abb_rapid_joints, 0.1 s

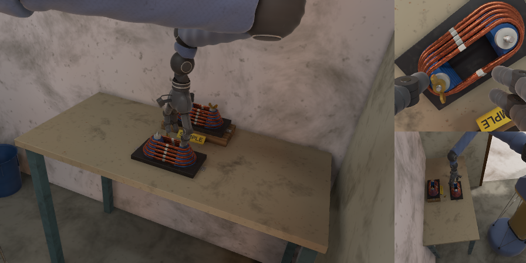R joints 77 83 -99 111 -70 -10 84, 531 -619 112, 1 0 -100, 85 53 1, 75, tips 0 -50 177, 15 48 178, -15 48 178. Torso joints 846. Base. Camera -435 -689 702, 86 0 -51, 5 -99 9
MoveAbsJ [77.2,83.5,-99.0,111.0,-69.5,-9.7,84.0], vmax, fine, tool0;
g_MoveTo 75.1;
Set_thumb [0.0,-49.5,176.7];
Set_index [15.2,47.9,178.0];
Set_middle [-15.2,48.3,178.1];
Set_torso [846.3];
Set_base [0.0,0.0,0.0];

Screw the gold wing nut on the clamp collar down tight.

MoveAbsJ [77.0,84.2,-99.0,110.9,-69.4,-9.5,82.2], vmax, fine, tool0;
g_MoveTo 83.7;
Set_thumb [0.0,-53.8,176.5];
Set_index [15.2,52.9,178.0];
Set_middle [-15.2,52.3,178.1];
